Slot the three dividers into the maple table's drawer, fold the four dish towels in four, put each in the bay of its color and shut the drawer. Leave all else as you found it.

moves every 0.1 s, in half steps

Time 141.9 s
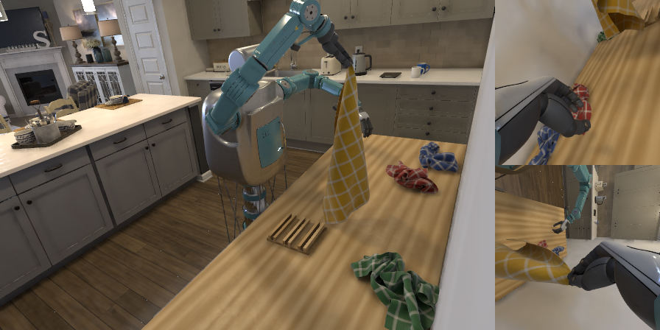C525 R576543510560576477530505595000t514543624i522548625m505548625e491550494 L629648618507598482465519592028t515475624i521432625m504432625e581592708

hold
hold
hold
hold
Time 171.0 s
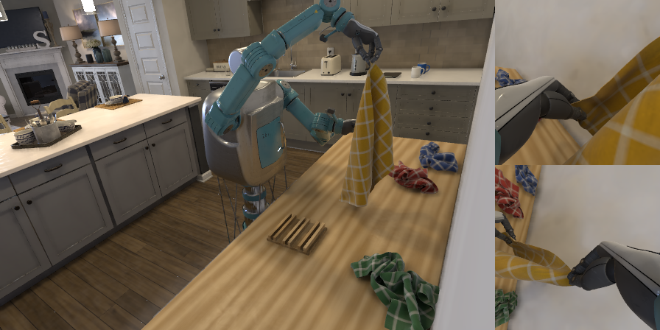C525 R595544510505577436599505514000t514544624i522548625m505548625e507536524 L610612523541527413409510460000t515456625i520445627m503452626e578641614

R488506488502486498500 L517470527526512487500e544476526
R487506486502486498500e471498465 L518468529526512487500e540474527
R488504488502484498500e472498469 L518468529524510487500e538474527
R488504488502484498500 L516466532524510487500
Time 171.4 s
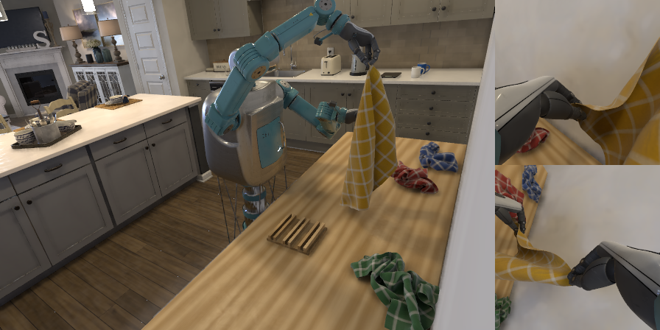C525 R593545508514577438597502525000t514544624i522548625m505548625e501536516 L613606529537539416408526471000t515456625i520445627m503452626e587636620

R488504488502486498500 L516466532526510487500
R490504488502486498500 L518462531526510487500
R488506488502486500500 L520460533524512487500
R488506488502484500500 L519460533524512487500
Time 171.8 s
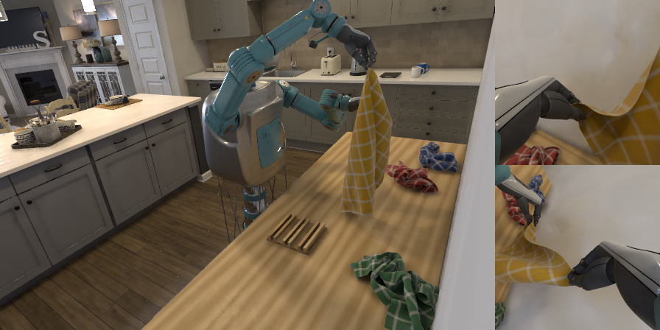C525 R590546505521578441594501535000t514544624i522548625m505548625e497538510 L617598537535551421409540485000t515456625i520445627m503452626e595629626

R487504486502484498500 L518458531524510487500e534454528
R487504486502486498500 L516454530526510487500t502479492
R488504488502486498500 L513452528526510487500
R490506488502484498500 L513450526524512489500
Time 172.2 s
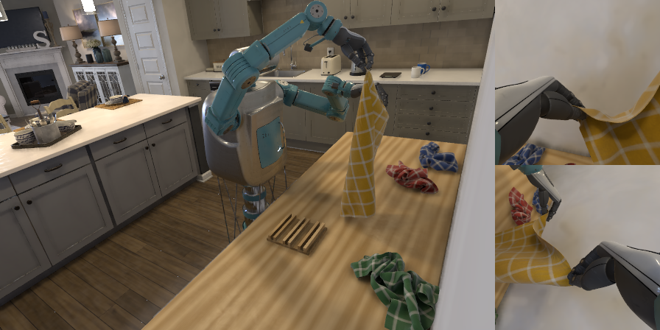C525 R588547503529578444589499545000t514544624i522548625m505548625e492540503 L620589543535561429413550500000t515456625i520445627m503452626e601619631

R489504486502484498500 L513448524524512489500
R489504486502486498500 L510446520526510487500
R488506488502486498500 L508444519526510487500
R488506488500486498500 L505442517524510487500e514438508
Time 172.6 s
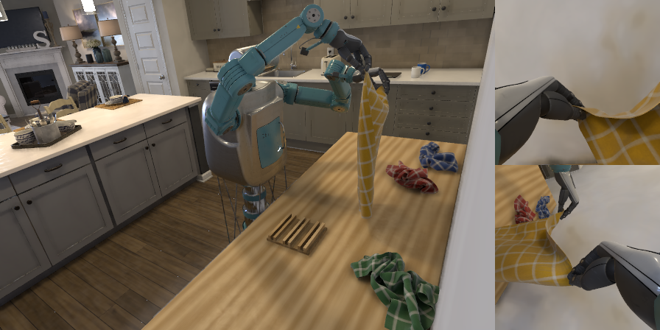C525 R586548500537577448584497555000t514544624i522548625m505548625e489544498 L623578548536570439419556517000t515456625i520445627m503452626e605608633

R487504486500486500500 L503442516524512487500
R490504488502484500500 L502444512524512487500
R490506488502484498500 L502446510524510487500
R489506486502486498500 L501448508526510487500
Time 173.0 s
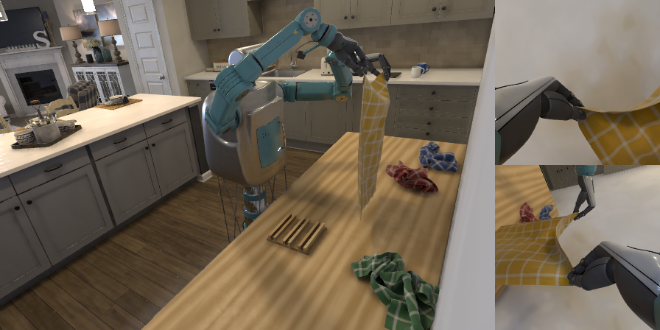C525 R584549498543577453577495564000t514544624i522548625m505548625e486547494 L623566551539577449427559533000t515455625i520445627m503452626e607595633

R487504486502486498500 L499448506526512487500
R488504488502484498500 L497448505524512487500
R490506488502484498500 L496450503524510487500
R490504488502486498500 L496454503524510487500
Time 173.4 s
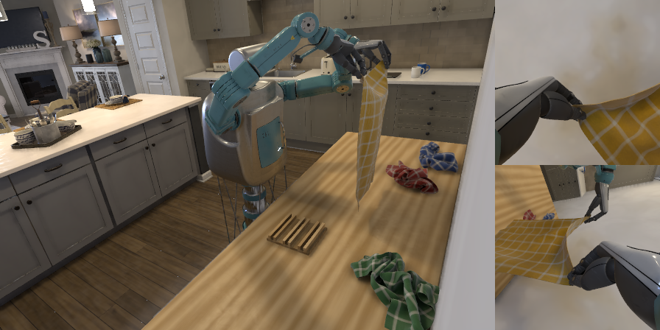C525 R581550495550577459569493572000t514544624i522548625m505548625e484551490 L623556552543581461436558550000t515455625i520445627m503452626e606584632

R490504488502488500500 L496458503522510488500
R492504491500490500500 L496468503515506491500
R497502494500494500500 L498480500509504494500
L500490500
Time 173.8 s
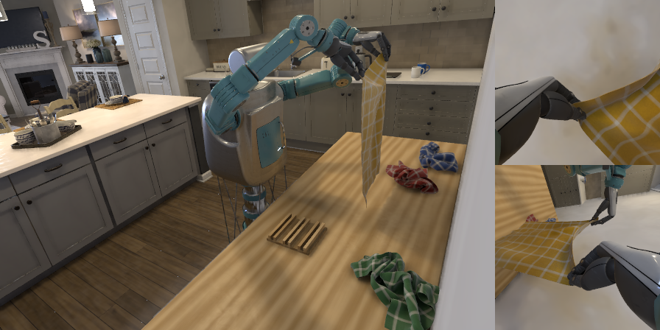C525 R580551493552577463565493576000t514544624i522548625m505548625e483554489 L622550553546583467442556559000t515455625i520445627m503452626e604576630

R500500500
hold
hold
hold
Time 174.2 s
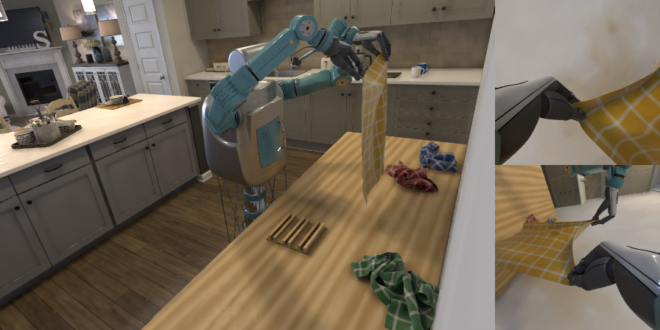C525 R580551494552577463565493576000t514544624i522548625m505548625e483554488 L622550553546582467442556559000t515455625i520445627m503452626e604576630

hold
hold
hold
hold
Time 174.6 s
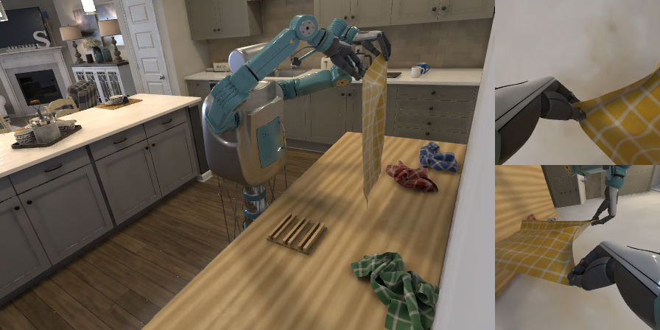C525 R580551494552577463565493576000t514544624i522548625m505548625e483554488 L622550553546582467442556559000t515455625i520445627m503452626e604576630

hold
hold
hold
hold
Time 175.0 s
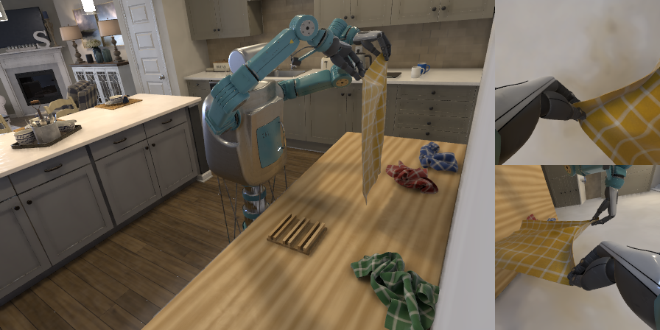C525 R580551494552577463565493576000t514544624i522548625m505548625e483554488 L622550553546582467442556559000t515455625i520445627m503452626e604576630

hold
L500500500502500500500
hold
hold
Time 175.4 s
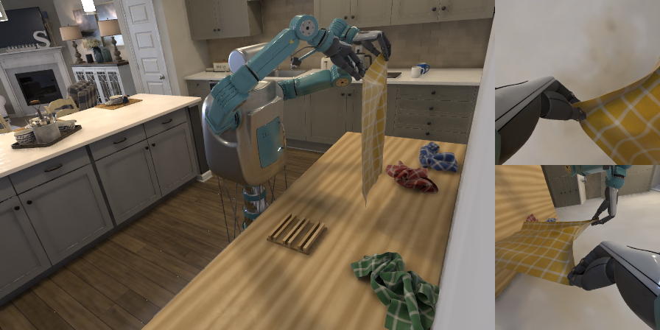C525 R580551494552577463565493576000t514544624i522548625m505548625e483554489 L622550553546583468442556559000t515455625i520445627m503452626e604576630

hold
hold
hold
hold
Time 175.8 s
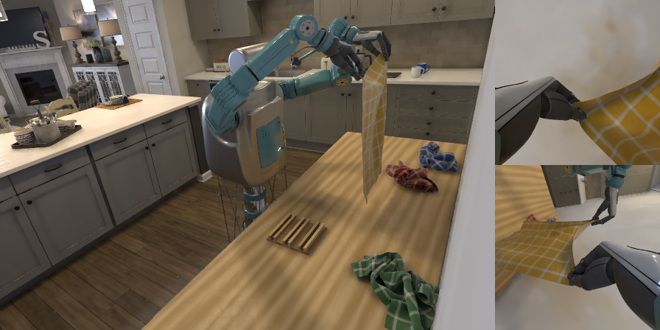C525 R580551494552577463565493576000t514544624i522548625m505548625e483554489 L622550553546583468442556559000t515455625i520445627m503452626e604576630

hold
hold
hold
hold
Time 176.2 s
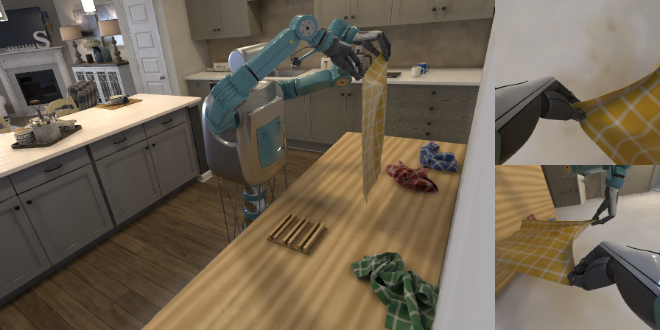C525 R580551494552577463565493576000t514544624i522548625m505548625e483554489 L622550553546583468442556559000t515455625i520445627m503452626e604576630

hold
hold
hold
R504506497 L504506499
R507514493 L510512498500498502500
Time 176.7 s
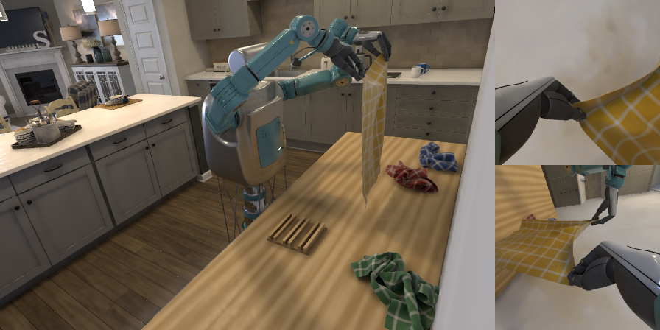C525 R581552493552577463565493576000t514544624i522548625m505548625e483554488 L623550553546583468442556559000t515455625i520445627m503452626e604576630

R516524487e502508498 L521524494501498506500
R519534484e505512495 L529534492503498507500
R519540484e504518491 L528540495504496509500
R514544489e500522488 L520542498504496509500
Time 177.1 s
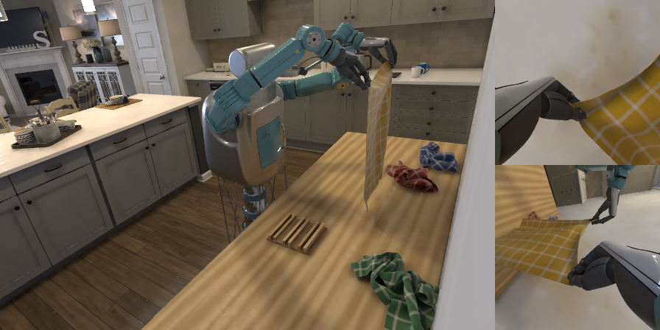C525 R584559490552577463565493576000t514544624i522548625m505548625e484557487 L628558551542586471437551559000t515455625i520445627m503452626e605579630

R505542493500500502500e496520489 L512544500504498509500
R499544496e491520487 L507544503506498509500
R496544503502500502500e485520487 L499544506506498509500
R489546506503500504500e481516487 L492544510506498509500
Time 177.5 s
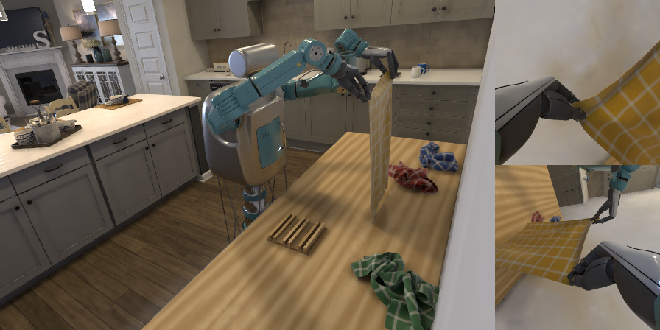C525 R584569490551578463565493575000t514544624i522548625m505548625e482561484 L629567552536590475433544559000t515455625i520445627m503452626e606584631

R482544512503498504500 L486544513506500509500
R478544514503498504500 L479544516506500509500e505518517
R475546517503500506500 L475544517506500509500
R473546517505500505500 L475544519506500509500
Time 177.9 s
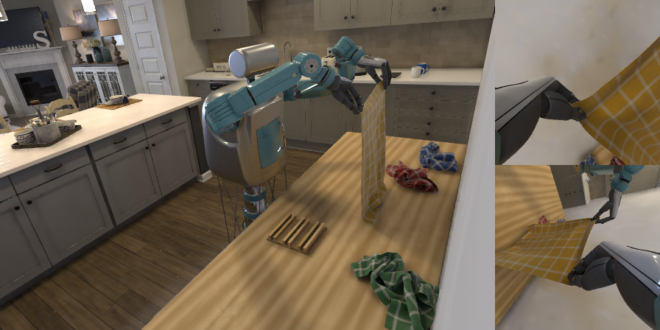C525 R580577493549580465565493576000t514544624i522548625m505548625e477565482 L625576555531592478430538561000t515455625i520445627m503452626e607589634

R473544519505500505500 L475544519506500509500
R473544519503500506500 L473544517508500509500
R473544519503500506500 L473544519508500511500
R471544518505500505500e474510493 L473542519506500511500e504510520
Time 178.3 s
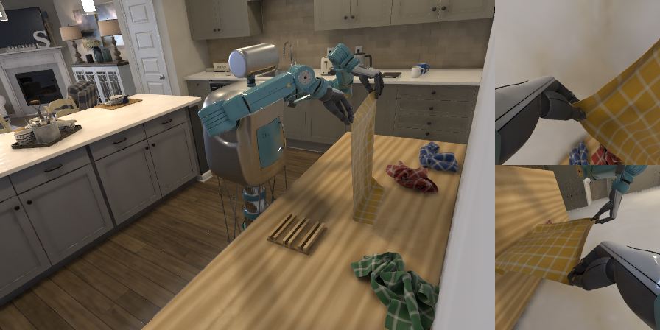C525 R573588497546583467566494575000t514544624i522548625m505548625e472568480 L618587560524596483428529563000t515455625i520445627m503452626e608594637

R469542520505500507500 L471542520506500509500e503498528
R470540522503500507500 L469540520508500509500e504492530
R470540522503500507500 L470538522508500511500e503492528
R469540520505500507500 L470538522506500511500e501490526
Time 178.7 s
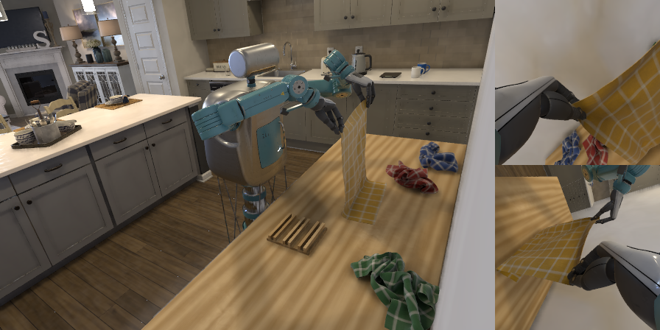C525 R567597502542586470566494575000t514544624i522548625m505548625e466570479 L611596565518598488426521564000t515455625i520445627m503452626e609593643

R470540522505498507500 L470540522506500511500e501492528
R468538522505498507500 L469540520506500511500e501490526
R470538522506500509500 L471538520508500509500e500490522
R473534517505500507500 L473532519506500509500e499498518
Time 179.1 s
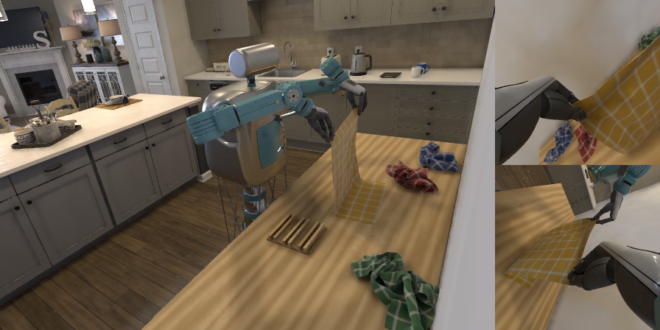C525 R560605507537589474566495575000t514544624i522548625m505548625e462573478 L605604570511599492425514564000t515455625i520445627m503452626e609591649

R478526514503500506500 L478526514505500507500e501500514
R485516509503500504500 L487518509e500494508
L494506503
L498500502500500502500
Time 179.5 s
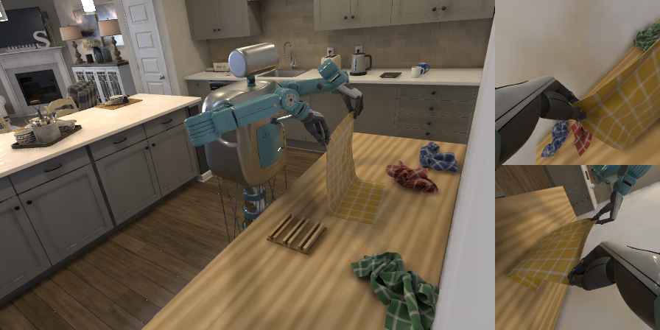C525 R557608509535590475566495575000t514544624i522548625m505548625e460575478 L602607571509599494424511565000t515455625i520445627m503452626e609591651

R500500500
hold
hold
hold
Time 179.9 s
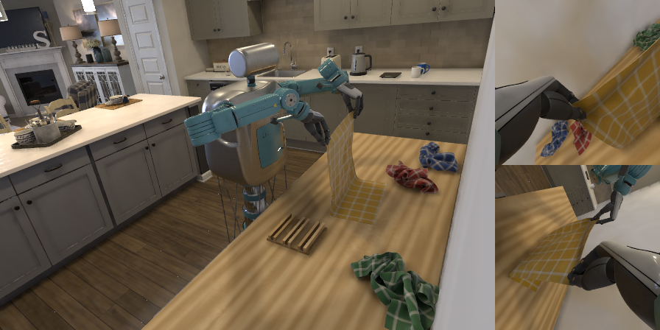C525 R557608509535590475566495575000t514544624i522548625m505548625e460575478 L602607572508599494424510565000t515455625i520445627m503452626e609591651

hold
hold
hold
hold
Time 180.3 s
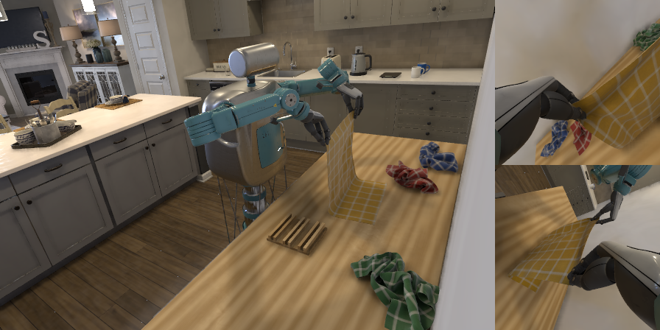C525 R557608509535590475566495575000t514544624i522548625m505548625e460575478 L602607572508599494424510565000t515455625i520445627m503452626e609591651

hold
hold
hold
hold
hold
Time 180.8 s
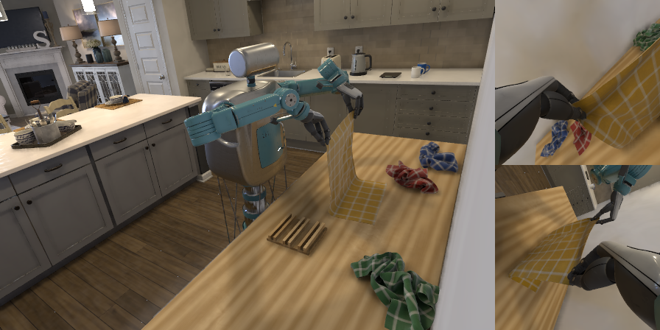C525 R557608509535590475566495575000t514544624i522548625m505548625e460575478 L602607572508599494424510565000t515455625i520445627m503452626e609591651

hold
hold
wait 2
B495500500
B483500500
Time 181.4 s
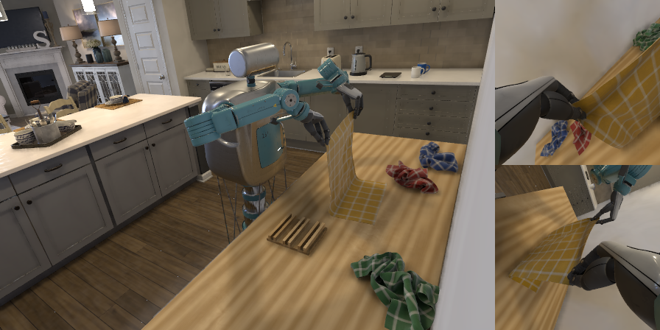C525 R557609509535590475566495575000t514544624i522548625m505548625e459575478 L602607572508600494424510565000t515455625i520445627m503452626e608591651

B468500500
B455500500
B446500500
R498500502 L498500500 B443500500
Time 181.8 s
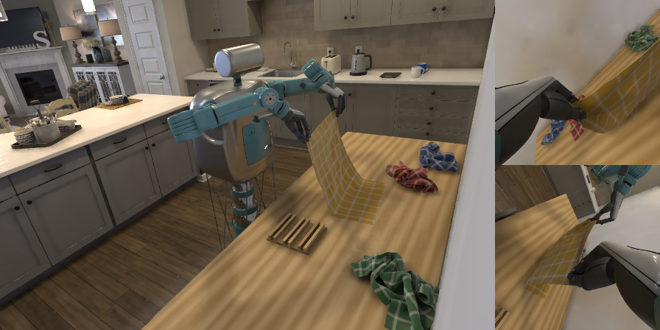C525 R539608521535590475566495575000t514544624i522548625m505548625e444575488 L584607584508599494424510565000t515455625i520445627m503452626e593591662

B444500500
B449500500
B458500500
B472500500
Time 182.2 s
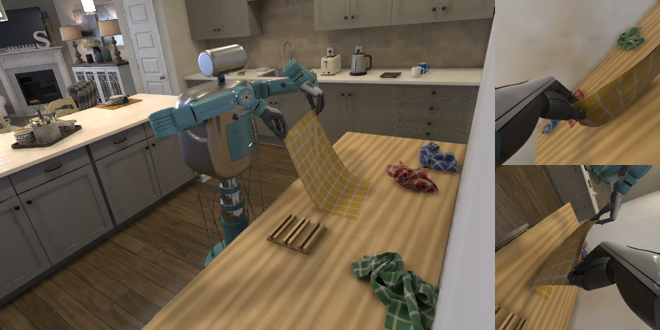C525 R521608534536590475566495575000t514544624i522548625m505548625e426575501 L566607597509599494424510565000t515455625i520445627m503452626e575591675

B487500500
hold
hold
hold
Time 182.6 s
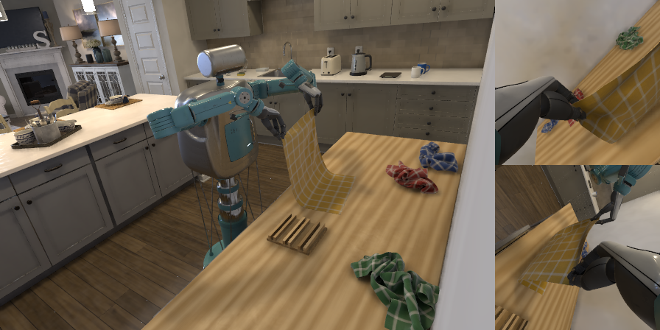C525 R521608534535590475566495575000t514544624i522548625m505548625e423575503 L566607597508600494424510565000t515455625i520445627m503452626e572591677

hold
hold
hold
hold
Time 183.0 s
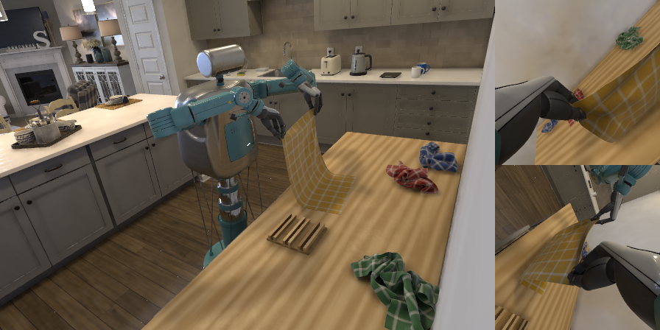C525 R521608534535590475566495575000t514544624i522548625m505548625e423575503 L566607597508599494424510565000t515455625i520445627m503452626e572591677

hold
hold
hold
hold
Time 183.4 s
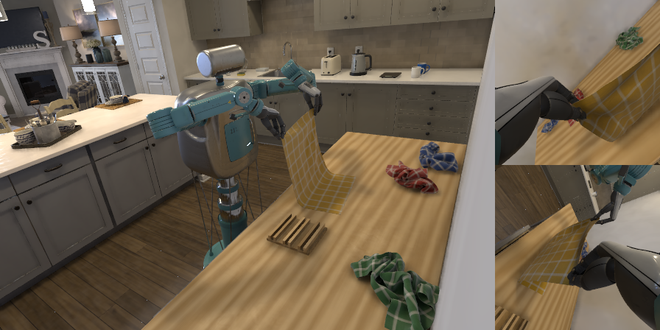C525 R521608534535590475566495575000t514544624i522548625m505548625e423575503 L566607597508599494424510565000t515455625i520445627m503452626e572591677

hold
hold
hold
hold
